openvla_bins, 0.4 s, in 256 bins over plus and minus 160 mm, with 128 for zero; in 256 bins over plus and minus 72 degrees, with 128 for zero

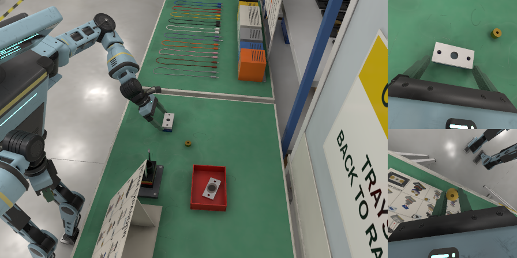R -426 188 941, -4 71 70, -57 -60 57, 27. L -142 -43 1462, 58 61 54, -8 70 -71, 103. Base. Camera 1041, 4 -71 -71

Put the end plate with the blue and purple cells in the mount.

128 128 128 128 128 128 49 145 135 133 128 128 128 238 128 128 128
